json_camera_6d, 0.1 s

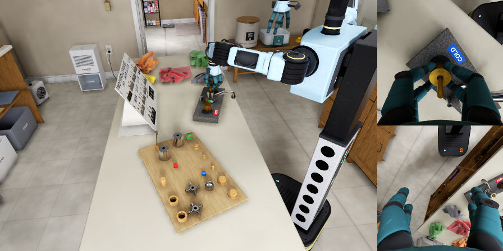R 466 -507 1295, 4 80 60, -70 45 -55, 112, tips 19 -66 131, 19 66 131, -19 66 131, -19 -66 131. L 141 -228 1438, 3 80 60, 61 47 -64, 14, tips 20 14 129, 19 -16 130, -19 -15 130, -19 16 130. Base. Camera 767, -4 -80 -61
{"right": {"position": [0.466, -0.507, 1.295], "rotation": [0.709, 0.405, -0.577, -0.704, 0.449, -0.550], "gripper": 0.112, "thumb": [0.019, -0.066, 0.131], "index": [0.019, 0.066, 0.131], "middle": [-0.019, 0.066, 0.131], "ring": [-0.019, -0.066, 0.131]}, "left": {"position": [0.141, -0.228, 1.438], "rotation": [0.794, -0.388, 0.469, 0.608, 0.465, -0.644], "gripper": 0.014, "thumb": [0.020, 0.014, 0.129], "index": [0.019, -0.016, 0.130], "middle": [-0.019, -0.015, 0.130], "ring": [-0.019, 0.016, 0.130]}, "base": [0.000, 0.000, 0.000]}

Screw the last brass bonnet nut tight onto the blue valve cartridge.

{"right": {"position": [0.466, -0.506, 1.295], "rotation": [0.709, 0.405, -0.577, -0.704, 0.450, -0.549], "gripper": 0.112, "thumb": [0.019, -0.066, 0.131], "index": [0.019, 0.066, 0.131], "middle": [-0.019, 0.066, 0.131], "ring": [-0.019, -0.066, 0.131]}, "left": {"position": [0.142, -0.229, 1.437], "rotation": [0.999, -0.031, -0.014, 0.008, 0.607, -0.795], "gripper": 0.001, "thumb": [0.018, -0.005, 0.119], "index": [0.019, 0.017, 0.110], "middle": [-0.019, 0.017, 0.110], "ring": [-0.019, -0.016, 0.111]}, "base": [0.000, 0.000, 0.000]}
